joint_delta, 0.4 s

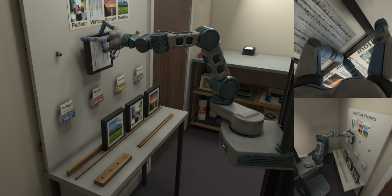R joints 54 -74 20 82 45 -11 9, 780 -156 582, 91 -41 4, -4 1 100, 5, tips 0 -11 128, 106 0 151, 0 13 129, -106 0 151. Torso joints 587. Camera 447 1151 809, 6 -92 -38, -100 -7 1

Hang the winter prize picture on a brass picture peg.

R497528532480478459503495t500508492i493500504m500485482r506500503
